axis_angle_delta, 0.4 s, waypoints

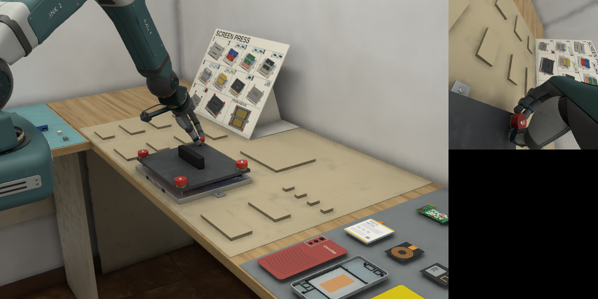R 626 321 53, 36 -20 -91, 53 85 2, 24, tips 15 27 124, 24 65 126, 7 66 126. Base. Camera -46 -924 568, 48 80 -36, 85 -53 -3

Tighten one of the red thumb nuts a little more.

position: 0.2 -0.2 0.0; rotation: 0.50 0.40 -0.77 48.9; gripper: 0.5; thumb: 0.3 2.2 -0.7; index: -0.1 -1.1 -0.4; middle: -0.1 -1.0 -0.5
base: 0.1 0.0 0.0
